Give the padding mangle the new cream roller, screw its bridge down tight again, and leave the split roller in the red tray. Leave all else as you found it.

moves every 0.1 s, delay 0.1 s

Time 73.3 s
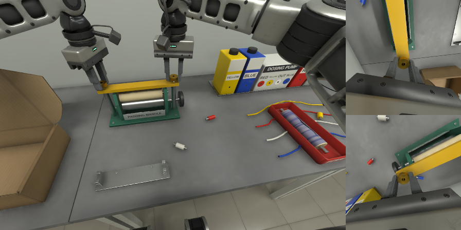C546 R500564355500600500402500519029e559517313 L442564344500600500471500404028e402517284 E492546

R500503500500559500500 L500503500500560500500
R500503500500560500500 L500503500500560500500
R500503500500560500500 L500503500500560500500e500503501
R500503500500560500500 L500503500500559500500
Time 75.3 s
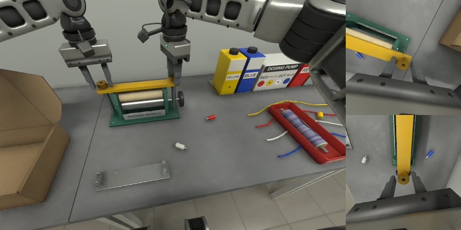C546 R500565354500600500449500586041e559516313 L442565344500600500409500459040e402518284 E492546

R500500500500441500500 L500500500500440500500
R500500500500440500500 L500500500500440500500e500495499
R499499500500440500500 L500499500500440500500
R499499500500440501500 L500499500500440500500
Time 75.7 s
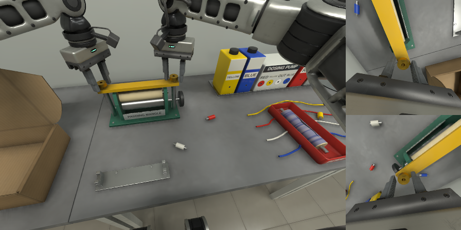C546 R500564354500600499401500515041e558517313 L442565344500600500475500403040e402517284 E492546

R500500500500440501500 L500500500500441500500
R501501500501440500500 L500500500500441500500e501496500
R500500500501441500500 L500500500500440500500
R500500500500441500500 L500500500500440500500
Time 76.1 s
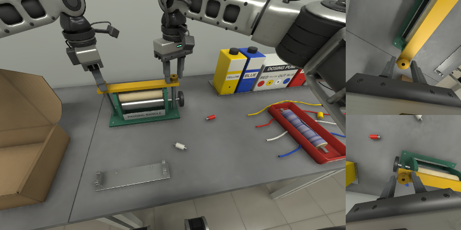C546 R500564354500600500427500432041e559518313 L442564344500600500559500419040e402516284 E492546

R500500500500440500500 L500500500500440500500e501495500
R500500500500440500500 L500500500500440500500
R500499500500440500500 L500500500500440500500
R500500500500440500500 L500500500500441500500e501495499
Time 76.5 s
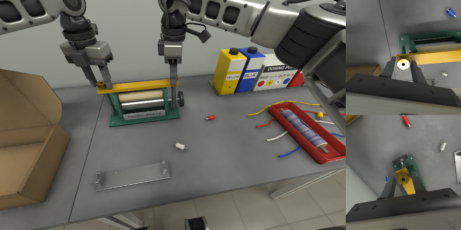C546 R500564354500600500507500400041e559519314 L442564344500600500600500496040e402515284 E492546

R500500500500440500500 L500500500500441500500
R500500500500441500500 L500499500500440500500
R500500500500441500500 L500500500500440500500e501495499
R500500500500440500500 L500500500500440500500
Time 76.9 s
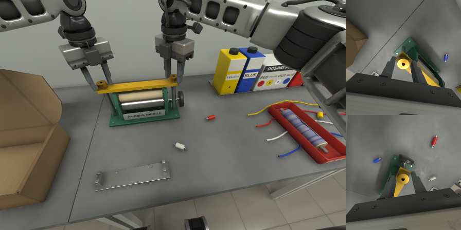C546 R500564354500600500582500442041e558520314 L442564344500600500566500575040e403513284 E492546

R500500500500440500500 L501499500501440500500
R500500500500440500500 L500500500500440500500e501494499
R500500500500440500500 L499500500500441500500
R500500500500445500473 L500500500501445500473
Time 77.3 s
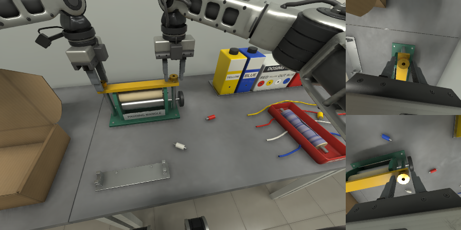C546 R500564354500600500596500528041e558521314 L442564344500600500483500599040e403511283 E492546

R500500500500465500500 L501500500500465500500
L500500500500487500500
R500499500500498500500
R500499500500504500500 L500500500500504500500
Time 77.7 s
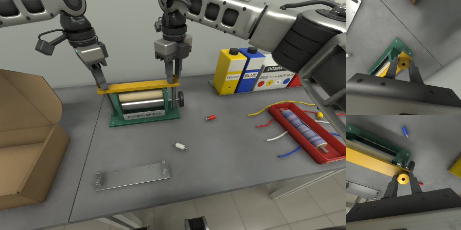C546 R500564354500600500569500573029e558521314 L442564344500600500435500576028e403510283 E492546

R500499500500525500500 L500500500500525500500e501498500
R500500500500547500500 L500500500500547500500
R500500500500558500500 L500500500500558500500
R500500500500560500500 L500500500500560500500
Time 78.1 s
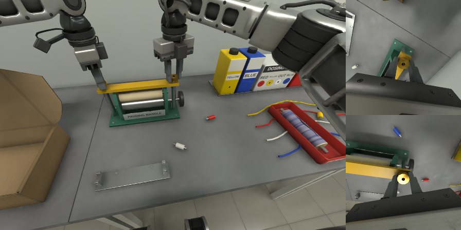C546 R500564354500600500590500544029e558521314 L442564344500600500466500594028e403510283 E492546

R500500500500560500500 L500500500500560500500e499504501
R500500500500560500500 L500500500499559500500
R500500500500560500500 L500500500500559500500
R500500500500559500500e500495499 L500500500500560500500e500503501
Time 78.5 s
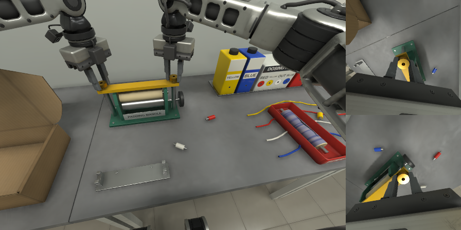C546 R500564354500600500591500458029e559521314 L442564344500600500552500586028e403512283 E492546

R500500500500559500500 L500500500500560500500
R500500500499560500500 L500500500500560500500
R500500500499560500500 L500500500500560500500e500503501
R500500500500560500500 L500500500500560500500
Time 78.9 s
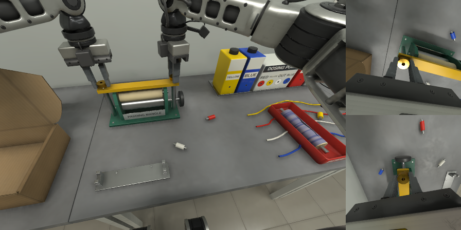C546 R500564354500600500524500403029e559519313 L442564344500600500599500514028e402514284 E492546

R500500500500560500500 L500500500500560500500
R500500500500560500500 L500500500500560500500e500503501
R500500499500560500500 L501500500500560501500
R500500499499560500500 L501500500500560500500
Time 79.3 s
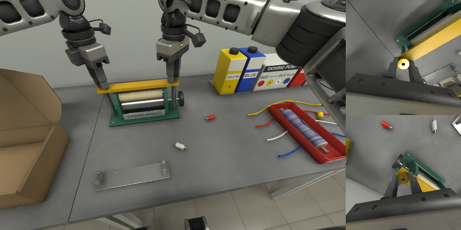C546 R500564355500600500440500420029e559518313 L442564344500600500573500431028e402516284 E492546

R500500499499560500500 L501500500500560500500e500501500
R500500499500559500500 L501500500500559500500
R500500499500559500500 L501500500500559500500
R500500499500560500500 L501500500500560500500
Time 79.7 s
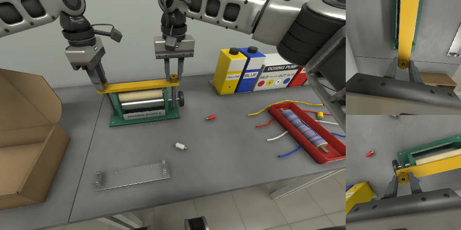C546 R500564355500600500400500496029e559517313 L442564344500600500493500400028e402517284 E492546

R500500499500560500500 L501500500500560500500e500501500
R500500499500560500500 L501500500500560500500
R500500499500560500500 L501500500500560500500
R500500499500560500500 L501500500500560500500e499502499
